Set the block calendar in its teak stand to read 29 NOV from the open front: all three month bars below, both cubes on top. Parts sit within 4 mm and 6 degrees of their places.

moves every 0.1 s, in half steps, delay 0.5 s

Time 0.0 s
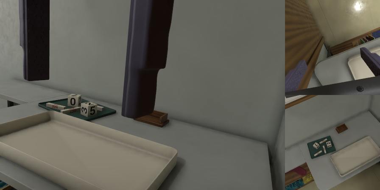C513 R492509289500600501421500561110e476463202

hold
B502502500
B509506500
B518512500
B527518500
B536523500
B543528500
B550532500
B555536500
B558538500
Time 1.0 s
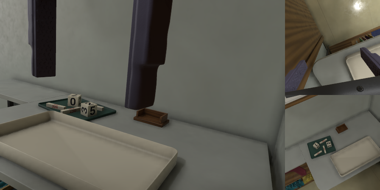C513 R492509297500600501421500561110e476463209

B560540500
B561540500
B561540500
B558538500
B554536500
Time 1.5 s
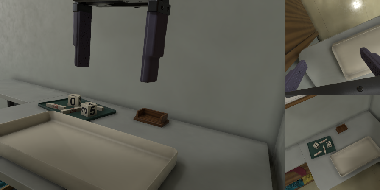C513 R495509327500600501421500561110e478463239

B549532500
B543528500
B536524500
B528519499
B519513499
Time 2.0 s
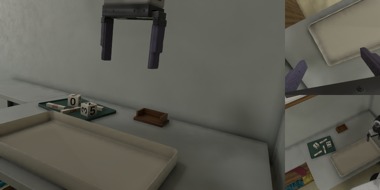C513 R497509363500600501421500561110e481463275

B510506500
hold
hold
hold
hold
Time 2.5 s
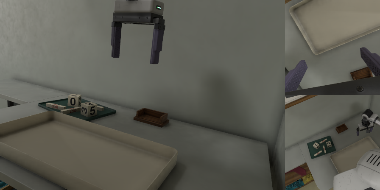C513 R499509383500600500421500561110e482463295

hold
R492506517500506500460
R482514536500514500460
R471526566500524500460
R463534585500530500500
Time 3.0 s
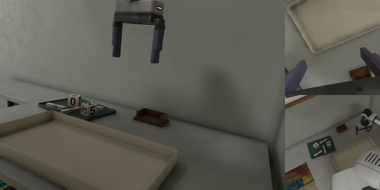C513 R499509384500600501421500561110e483463296

R455538600500536500500e531500593
R450540606500538500460e536522605
R448542611500540500460e531524611
R450544610502540500461
R450542610502540498500
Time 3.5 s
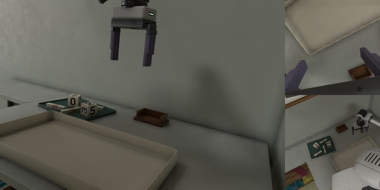C513 R494514395500600500431500572095e486461306

R450542610502540498500
R450542610500540500500
R450544610502540500500
R450544610502542500500
R450544608502542500500
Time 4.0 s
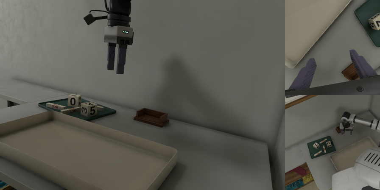C513 R482524423500600500459500591059e492465334

R452544608500542500500
R454546606502544500500
R455546602502544500500
R460546589502542500500
R472538568500536498500
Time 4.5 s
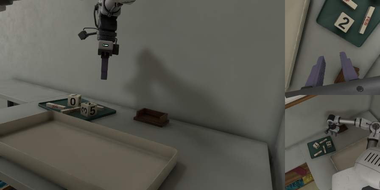C513 R470534448500600500491500600031e490467358

R483530542502528498500
R494516521502516500500
R499506506
hold
R500500500
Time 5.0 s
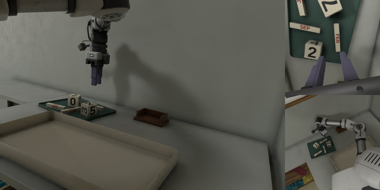C513 R459546473500600499527501596031e480475385

hold
R498512500500502500500
R492532501
R490562499
R494588499
R498594498
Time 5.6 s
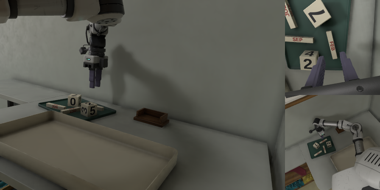C513 R458549477500600500536500593031e476478390

R500578500
R500548502502500500477
R500522500
hold
hold
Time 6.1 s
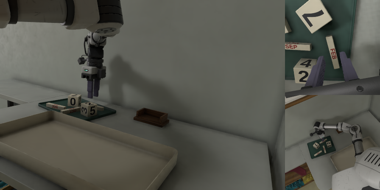C513 R456565477500600500537501593031e476486392

hold
hold
hold
hold
R504482500
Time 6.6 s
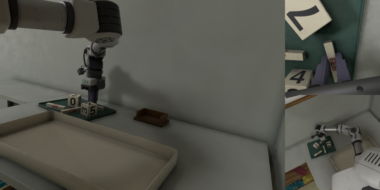C513 R456571477500600500537500593014e476489392

R516466496500502502500
R545456489
R576460477500504504500
R601466470502504504500
R613472469502506504500
R619478466500506504500
R619484466500506504500
R621488466
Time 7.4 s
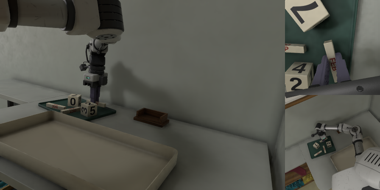C513 R462565475499600501538500592014e479486388

R619492466502504502500
R613496467500504502500
R601500470500506504500
R578504479
R555506486502504502500
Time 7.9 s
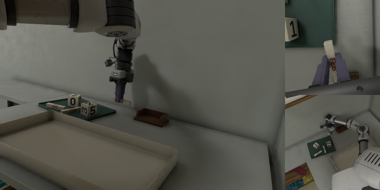C513 R491559467495600502543500590014e486485376

R527506493
hold
hold
hold
hold
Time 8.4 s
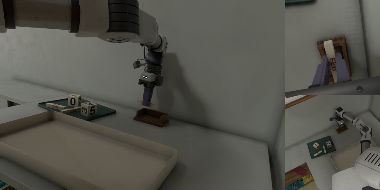C513 R515558459493600503546500589014e488489374

R500510498
R500520496
R500522496
R500514498
R502508500
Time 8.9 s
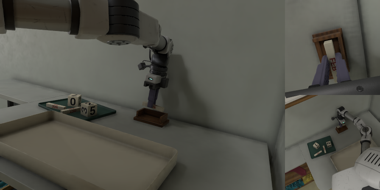C513 R518559458493600504547500589014e488489374

R502506500
R502510500498500496500
R500514500495500491500
R498518500495500489500
R500520502495500491500
